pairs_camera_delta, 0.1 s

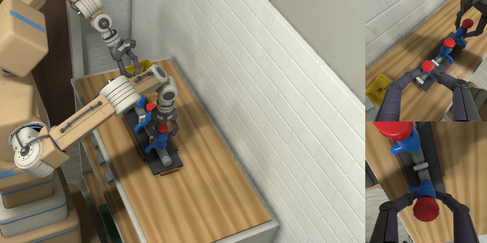R -74 49 1811, -10 66 74, 99 0 13, 31, tips 0 -24 145, 0 24 146. L -179 -179 1879, 45 73 51, -35 67 -65, 20, tips 0 18 146, 0 -18 147. Base. Camera 1512, 10 -67 -74

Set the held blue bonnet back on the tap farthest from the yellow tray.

R: position x=+0 y=+3 z=+4 rotation rx=-0.1 ry=+0.0 rz=+0.0 grip=-15 thumb thumb_x=+0 thumb_y=+38 thumb_z=-20 index index_x=+0 index_y=-52 index_z=-36 | L: position x=+0 y=+0 z=+0 grip=-1 thumb thumb_x=+0 thumb_y=+0 thumb_z=+0 index index_x=+0 index_y=+0 index_z=+0 | base forward=+0 left=+0 turn_left=+0.0
